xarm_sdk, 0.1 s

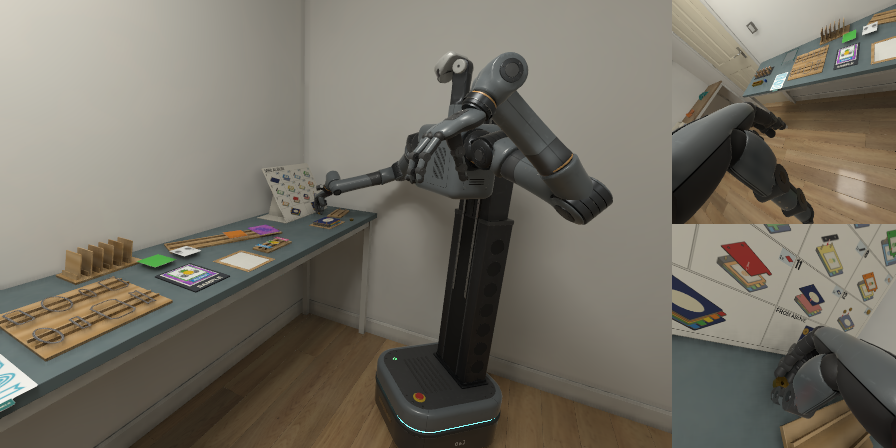R 393 -685 823, 1 1 -100, 30 -95 -1, 12, tips 17 32 123, 25 60 124, 6 60 124, -13 40 59. L 386 467 1176, 0 0 -100, -100 0 0, 96, tips 17 13 122, 29 -106 123, 6 -107 125, -18 -107 121. Base. Camera 764 1084 1257, -25 -93 -27, -97 25 3
right.set_servo_cartesian([392.8, -685.1, 823.1, -179.6, -0.5, 17.7])
right.set_gripper_position(102)
right.move_thumb(16.8, 32.2, 122.7)
right.move_index(24.7, 60.3, 124.2)
right.move_middle(5.6, 60.0, 124.1)
right.move_ring(-13.3, 40.3, 58.7)
left.set_servo_cartesian([386.1, 467.1, 1175.6, 180.0, 0.0, -90.0])
left.set_gripper_position(850)
left.move_thumb(16.9, 12.7, 121.9)
left.move_index(29.1, -106.0, 123.5)
left.move_middle(5.6, -106.9, 124.6)
left.move_ring(-18.0, -107.0, 121.0)
base.move(0.0, 0.0, 0.0)

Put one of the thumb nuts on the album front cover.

right.set_servo_cartesian([392.2, -685.4, 849.2, -179.7, -0.4, 17.7])
right.set_gripper_position(0)
right.move_thumb(18.8, 49.7, 116.7)
right.move_index(23.7, 49.6, 120.6)
right.move_middle(5.6, 49.5, 119.5)
right.move_ring(-13.2, 40.7, 57.6)
left.set_servo_cartesian([386.0, 467.5, 1175.4, 180.0, 0.0, -90.0])
